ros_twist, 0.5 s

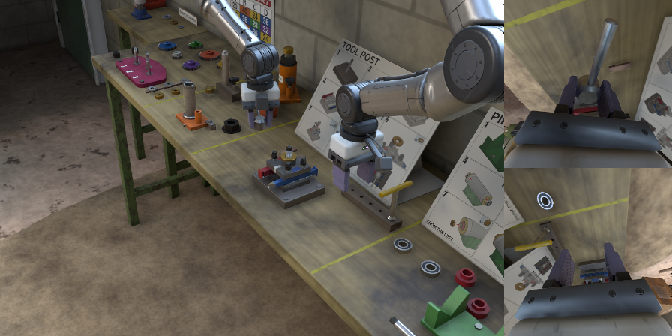R -22 -248 179, 0 0 -100, -100 8 0, 51. L 41 168 107, 0 -1 -100, 88 -47 0, 35. Base. Camera -717 -904 818, 47 69 -55, 82 -57 -1

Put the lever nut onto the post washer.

right_twist: {linear: {x: 0.000, y: 0.000, z: 0.000}, angular: {x: 0.00, y: 0.00, z: 0.00}}
right_gripper: {position: 0.051}
left_twist: {linear: {x: -0.010, y: -0.054, z: 0.018}, angular: {x: 0.00, y: -0.01, z: 0.69}}
left_gripper: {position: 0.000}
cmd_vel: {linear: {x: 0.000, y: 0.000}, angular: {z: 0.000}}
